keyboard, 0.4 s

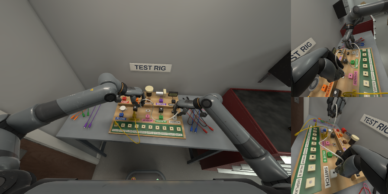R 210 554 341, -19 97 -11, -77 -8 64, 3, tips 17 38 123, 24 57 124, 6 57 125, -14 43 57. L -31 452 342, 20 97 -12, -85 11 -52, 4, tips 16 -35 123, 24 -56 125, 6 -54 124, -14 -43 56. Base. Head 0 49. Camera 641, 0 75 66, 100 0 0

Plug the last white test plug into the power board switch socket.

R> f21 x3 L> x4
